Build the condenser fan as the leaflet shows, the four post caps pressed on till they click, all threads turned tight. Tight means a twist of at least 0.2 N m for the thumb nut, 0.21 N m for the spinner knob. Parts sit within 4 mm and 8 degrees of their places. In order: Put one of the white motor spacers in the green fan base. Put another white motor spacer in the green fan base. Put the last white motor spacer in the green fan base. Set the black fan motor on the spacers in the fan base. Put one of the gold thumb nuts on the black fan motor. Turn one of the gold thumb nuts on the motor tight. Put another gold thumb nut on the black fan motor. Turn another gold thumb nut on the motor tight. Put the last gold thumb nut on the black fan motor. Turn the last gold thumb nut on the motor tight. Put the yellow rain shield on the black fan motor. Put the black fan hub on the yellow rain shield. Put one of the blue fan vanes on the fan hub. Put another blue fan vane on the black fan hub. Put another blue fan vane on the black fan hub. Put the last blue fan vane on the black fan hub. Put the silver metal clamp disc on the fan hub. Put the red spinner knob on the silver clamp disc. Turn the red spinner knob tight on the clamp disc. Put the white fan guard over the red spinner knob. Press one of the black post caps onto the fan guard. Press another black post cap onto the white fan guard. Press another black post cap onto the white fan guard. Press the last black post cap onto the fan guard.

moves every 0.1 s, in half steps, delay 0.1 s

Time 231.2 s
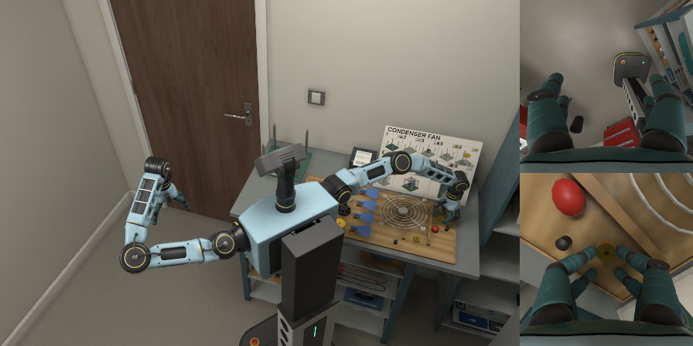C543 R691857550500600500462500592024t519480631i519521632m481519631r481479631e621772548 L405784506500600500587500550112t519566631i519434631m481434631r481566631e392764439

Rt500501500i500498500m500499500r500501500
Rt500510496i500484494m500486495r500513495
Rt500519492i500471488m500475488r500525488
Rt500523489i500466482m500470483r500530483
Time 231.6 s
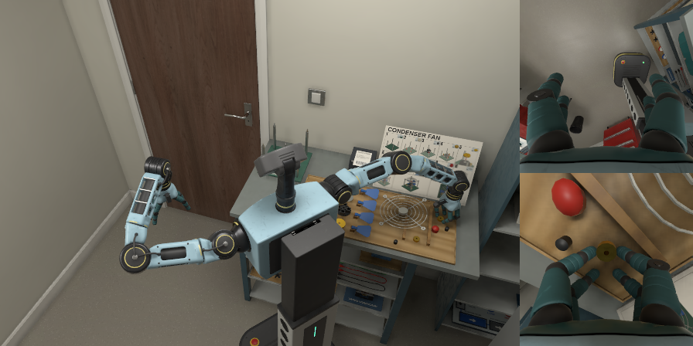C543 R691857551500600500462500592021t519482631i519519631m481512630r481486630e621772548 L405784506500600500587500550112t519566631i519434631m481434631r481566631e392764439

R499494497t500520491i500469484m500481489r500519489
R499488497t500519492i500471485m500486492r500515492
R499476497t500518493i500472486m500487493r500513493
R498466499t500517494i500473487m500488494r500512494
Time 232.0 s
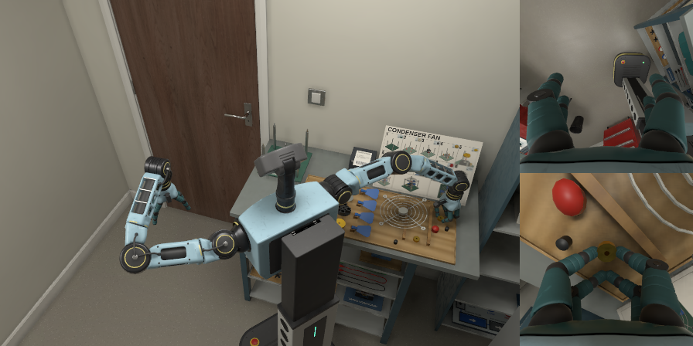C543 R691856550500600500462500592019t519483630i519518631m481505626r481494626e621770548 L405784506500600500587500550112t519566631i519434631m481434631r481566631e392764439

R498456499i500473488
R499450497498502499500t499516494i500474488m500489494r500511495
R499454497i500475489m500490495r500510495
R499462497t499515495i500476490m500491496r500509496
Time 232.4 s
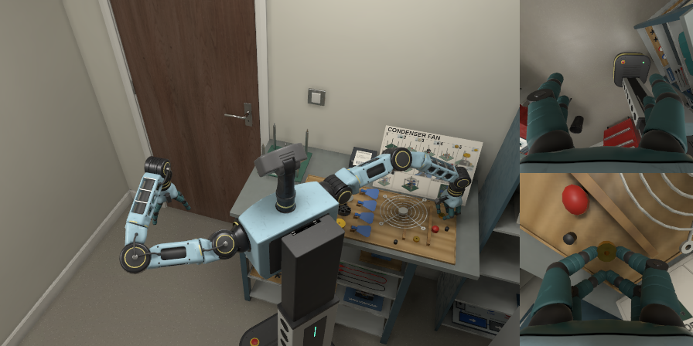C543 R691849551500600500462500593020t519483630i519518631m481505627r481494627e620765549 L405784506500600500587500550112t519566631i519434631m481434631r481566631e392764439

R498478499t500514495i500477490m500492496r500508496
R498488499i500478491
Rt500513496i500479492m500493497r500507497
Rt500512496i500480492m500494497r500506498
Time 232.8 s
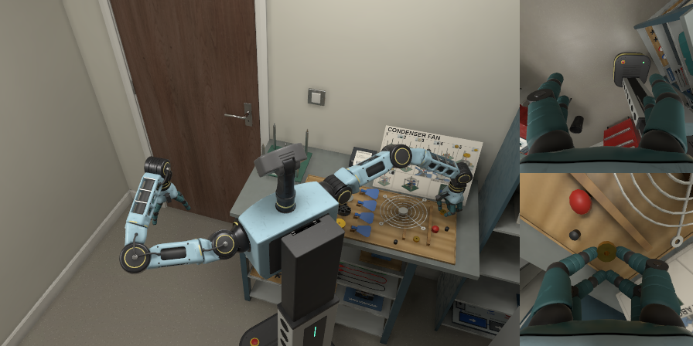C543 R691846550500600499463501593020t518483631i519519631m481505627r481493627e619763549 L405784506500600500587500550112t519566631i519434631m481434631r481566631e392764439

Rm500495498r500505498
Rt500511496i500481493m500496498r500505498
Ri500483494m500497499r500503499
Rt500510497e506490485
Ri500484494m500498499r500502499e511482472
Rt500509497e513474458
